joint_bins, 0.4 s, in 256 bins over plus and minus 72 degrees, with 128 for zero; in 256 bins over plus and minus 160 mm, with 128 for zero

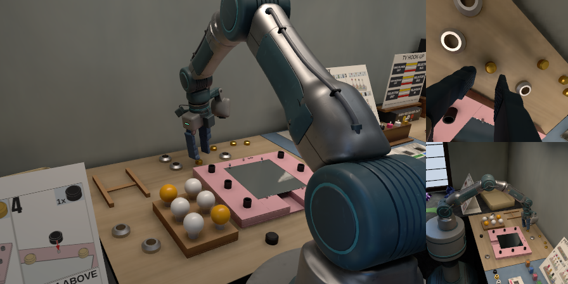R joints 3 54 73 -13 49 160, 726 -79 51, 8 -17 -98, 42 -89 19, 37. Torso joints 114. Base. Camera -206 335 514, 83 -40 -39, -42 -91 4

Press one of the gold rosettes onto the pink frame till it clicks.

128 130 124 129 130 126 106 128 128 128 128
